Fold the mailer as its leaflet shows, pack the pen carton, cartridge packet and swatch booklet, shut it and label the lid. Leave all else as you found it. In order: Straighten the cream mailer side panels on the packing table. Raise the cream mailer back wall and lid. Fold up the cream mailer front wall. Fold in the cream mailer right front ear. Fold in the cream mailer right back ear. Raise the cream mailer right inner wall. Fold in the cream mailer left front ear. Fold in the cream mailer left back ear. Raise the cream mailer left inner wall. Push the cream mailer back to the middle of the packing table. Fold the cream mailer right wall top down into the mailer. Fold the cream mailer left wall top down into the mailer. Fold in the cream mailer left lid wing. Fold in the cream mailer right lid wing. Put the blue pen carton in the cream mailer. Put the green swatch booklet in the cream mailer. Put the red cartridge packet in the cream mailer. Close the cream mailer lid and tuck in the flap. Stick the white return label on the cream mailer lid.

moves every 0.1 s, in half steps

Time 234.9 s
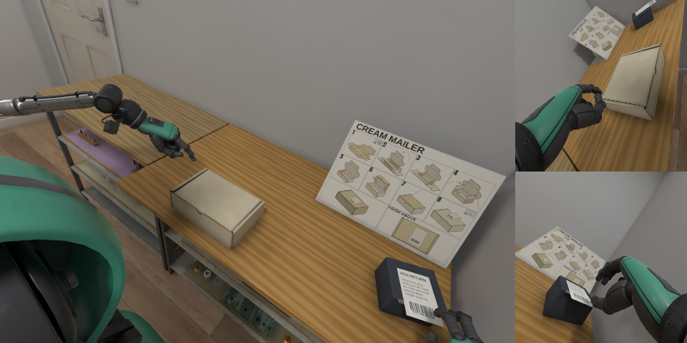C538 R600618293539556573527417549030t515525625i524570625m506569625r490540566l479539560e496605234 L452618400516599503403517481000t533422594i529390621m505460564r490463558l478463555e338584379

R502526507
R504536508500502500500
R506538509
R506538509500502500500e508502516
R506538509e509500514
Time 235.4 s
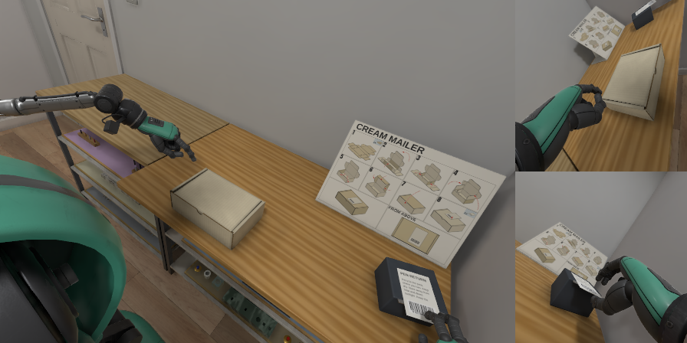C538 R601626295540556573527417549030t515524624i524569625m506569625r490540566l479539560e497607239 L452618400516599503403517481000t533422594i529390621m505460564r490463558l478463555e338584379

R509528514498502499500
R515512527
R519502535
R521498536
R516498525
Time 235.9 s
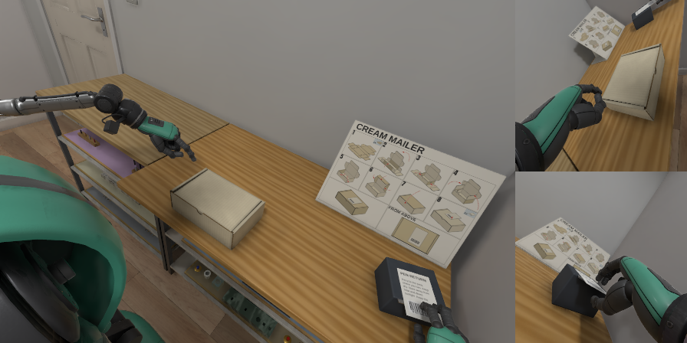C538 R605631303541556572527417549030t515524624i524569625m506569625r490540566l479539560e502606245 L452618400516599503403517481000t533422594i529390621m505460564r490463558l478463555e338584379

R507498510
hold
hold
hold
Rt500505500i500495500m500495500
